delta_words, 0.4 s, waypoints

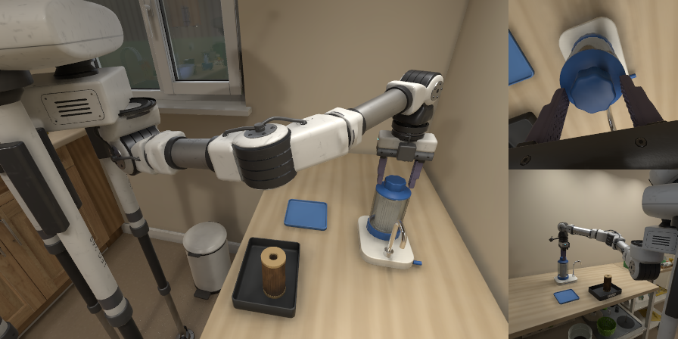R 329 361 531, 1 100 0, 93 -1 -37, 59. Base. Camera 555, -3 50 86, 100 6 0

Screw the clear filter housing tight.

R down 1 ccw 51 B500500500
